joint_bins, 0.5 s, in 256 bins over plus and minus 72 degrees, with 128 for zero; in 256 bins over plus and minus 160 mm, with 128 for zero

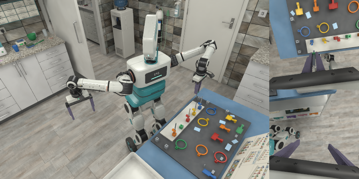R joints 117 16 67 98 62 100 59, 170 -603 234, 0 0 -100, 0 -100 0, 128. L joints 131 50 -109 115 -62 92 -104, 377 216 187, 1 1 -100, 26 -96 -1, 13. Torso joints 326. Base. Camera 1039 -670 1079, -68 36 -64, 50 86 -5

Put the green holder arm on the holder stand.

128 128 128 128 128 128 128 255 123 86 134 89 137 128 130 0 127 128 128 128
